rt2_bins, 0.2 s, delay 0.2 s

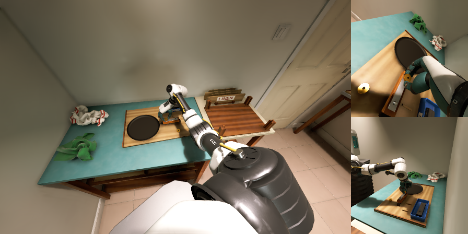R 533 -346 874, -1 -1 -100, 38 92 -1, 17, tips 14 30 124, 23 63 125, 6 62 124, -10 41 57, -22 42 51. Base. Head -38 47. Camera 62 -55 1493, 53 -42 -74, -62 -79 1

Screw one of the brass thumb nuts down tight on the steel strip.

0 128 128 128 129 129 51 248 128 128 128 128 128 128 128 128 128 128 128 128 128 128 128 128 128 128 128 128
